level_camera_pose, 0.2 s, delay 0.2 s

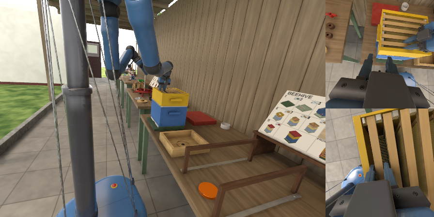R 10 224 1249, -14 91 38, 94 0 34, 24. L -134 98 1349, 62 77 16, 25 0 -97, 36. Base. Camera 1227, 3 29 96, 100 -9 0
R503556562486591538594500534024 L466525587562577516525500403036 B500500500

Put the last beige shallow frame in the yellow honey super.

R502554562486591538594500533034
